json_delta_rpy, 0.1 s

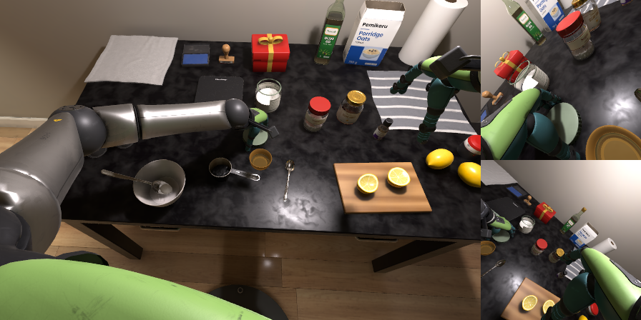R 531 -140 337, 0 0 -100, 92 39 0, 96, tips 15 -12 123, 23 106 124, 6 106 125, -10 40 66, -22 39 60. L 608 168 15, -1 0 -100, -99 16 1, 96, tips 16 10 124, 21 -103 125, 4 -103 125, -13 -104 122, -28 -102 103. Camera 114 26 687, 49 20 -85, 37 -93 0

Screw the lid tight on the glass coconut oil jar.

{"left": {"position": {"x": 0.0, "y": 0.0, "z": 0.5}, "rotation": {"roll": 0.0, "pitch": -0.3, "yaw": 0.3}, "grip": 0.99, "thumb": {"thumb_x": -0.5, "thumb_y": -2.6, "thumb_z": 0.3}, "middle": {"middle_x": 0.0, "middle_y": 1.5, "middle_z": 0.0}, "ring": {"ring_x": 0.0, "ring_y": 1.5, "ring_z": 0.0}}}
